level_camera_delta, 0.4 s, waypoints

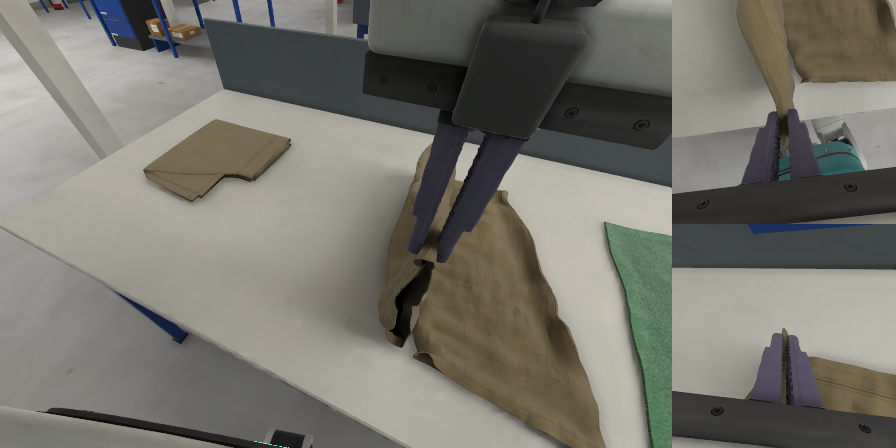R 248 292 521, -15 73 67, 88 41 -24, 6. L 81 183 143, 0 100 -1, 91 0 -41, 10. Base. Head 9 49. Camera 1246, 0 75 66, 100 0 0

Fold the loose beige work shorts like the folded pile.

R491500504500498500501 L496500501500499500497 B500500488
